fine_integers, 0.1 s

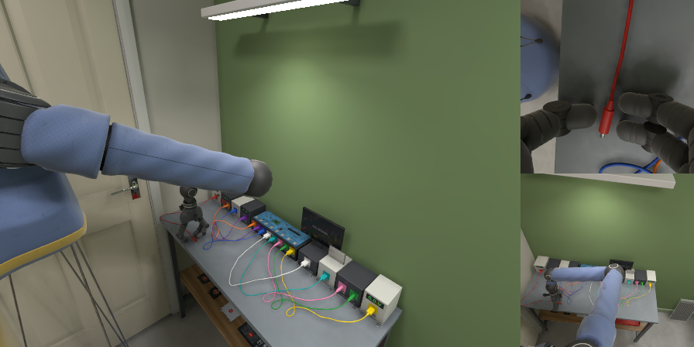R 591 18 10, -1 0 -100, 100 -6 -1, 19, tips 0 -21 159, 15 20 160, -15 20 160. Base. Camera 37 -882 814, 69 60 -41, 66 -75 1
59116,1845,974,-22771,-21522,143,1883,0,-2116,15879,1517,2014,15978,-1517,2021,16043,0,0,0

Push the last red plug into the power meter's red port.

59072,1914,59,-22807,-21559,16,1849,0,-2110,15888,1517,2024,15970,-1517,2011,16051,-3,5,-2
